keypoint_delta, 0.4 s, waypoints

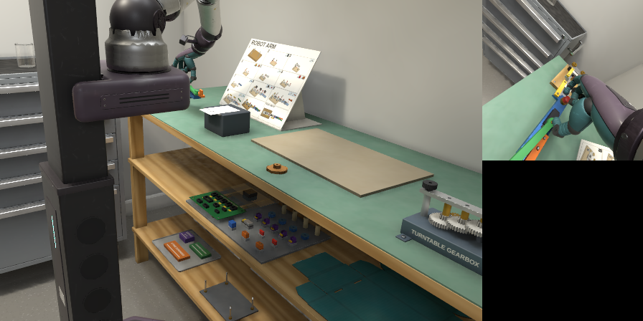R -207 327 1696, -8 100 6, -73 -10 68, 39, tips 16 10 115, 15 84 116, 6 44 74, -10 40 66, -22 39 59. Base. Camera 1301, 1 36 93, 100 -4 0

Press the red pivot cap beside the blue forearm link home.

R506498499491501499509496525t500500500i501500500m500500500r500500500l500500500 B500500500
